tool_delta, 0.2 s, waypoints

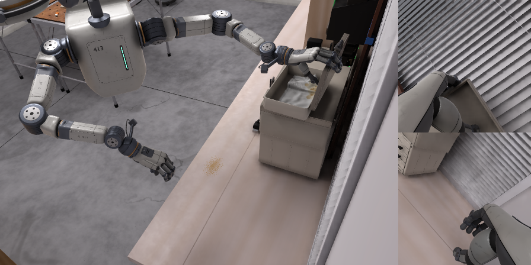R -210 909 754, 13 99 -4, 97 -14 -18, 36, tips 15 21 125, 21 72 125, 4 72 125, -13 73 122, -28 75 109. L 369 652 913, 69 57 -45, -47 82 32, 70, tips 15 -4 125, 21 -90 125, 4 -90 125, -12 -90 122, -29 -96 106. Camera 1207, -6 69 72, 100 9 0

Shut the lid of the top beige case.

R500500500500500500499t500500500i500501500m500500500r500500500l500500500 L500511480499500499501t500501500i500500500m500500500r500500500l501506502
